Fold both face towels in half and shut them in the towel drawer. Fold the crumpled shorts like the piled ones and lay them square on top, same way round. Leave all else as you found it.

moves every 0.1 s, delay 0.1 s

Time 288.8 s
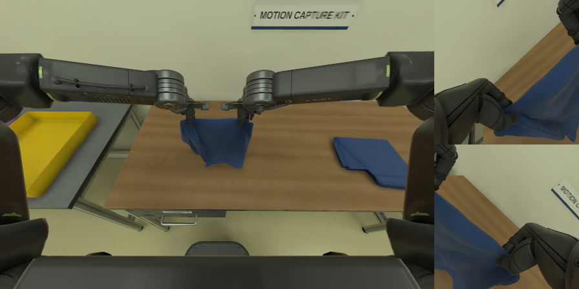C552 R524590346500600500500500600001t513526604i517541605m502539605r490539603l477540592e593530296 L479590346500600500499500400003t514478604i520462604m505462605r492464547l482465543e410530296 E500552

R500476486e501481491 L499476485e500477490
R501478485e500481490 L500478485e501478490
R501480486e499479489 L500480486t503465485e500483491
R501483488e498482490 L500484488e500487493
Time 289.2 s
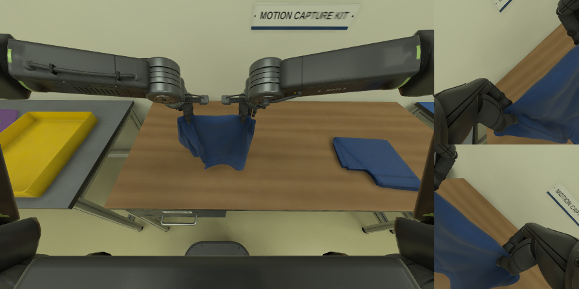C552 R524583342500600500500500600001t513526604i517541605m502539605r490539603l477540592e594522293 L479583342500600500499500400003t514478604i520462604m505462605r492464547l482465543e409524292 E500552

R500487491 L500487491e501489494
R500491494 L500492494e502492496
Lt503465484
hold
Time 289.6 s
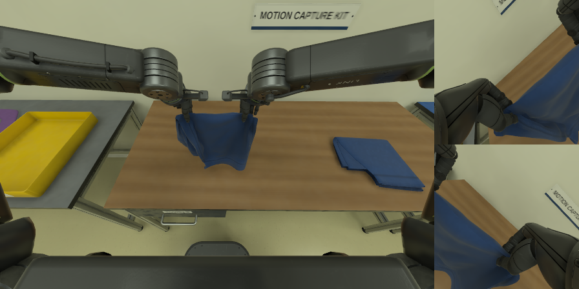C552 R524579339500600500500500600001t513526604i517541605m502539605r490539603l477540592e594517290 L479579339500600500499500400003t514477605i520462604m505462605r492464547l482465543e409519290 E500552

R500499499
hold
hold
hold
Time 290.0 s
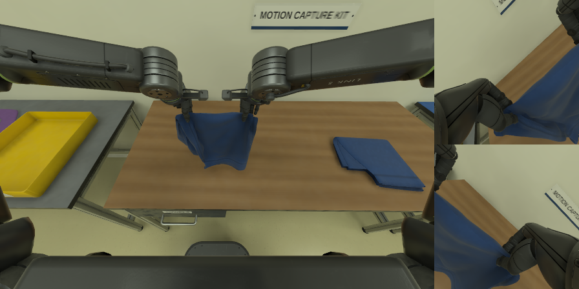C552 R524579339500600500500500600001t513526604i517541605m502539605r490539603l477540592e594517290 L479579339500600500499500400003t514477605i520461604m505462605r492464547l482465543e409519290 E500552

hold
hold
hold
hold
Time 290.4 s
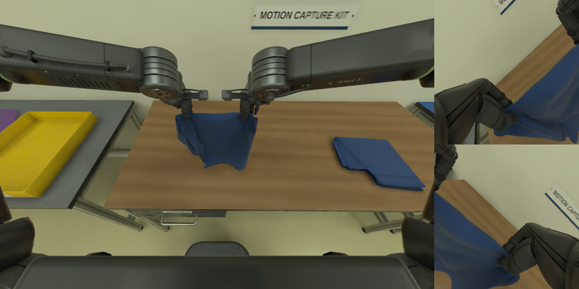C552 R524579339500600500500500600001t513526604i517541605m502539605r490539603l477540592e594517290 L479579339500600500499500400003t514477605i520461604m505462605r492464547l482465543e409519290 E500552

hold
hold
hold
hold
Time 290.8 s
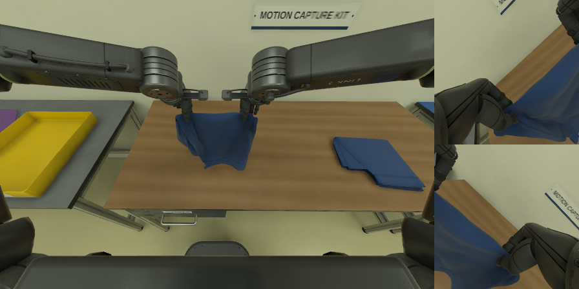C552 R524579339500600500500500600001t513526604i517541605m502539605r490539603l477540592e594517290 L479579339500600500499500400003t514477605i520461604m505462605r492464547l482465543e409519290 E500552

hold
hold
hold
hold
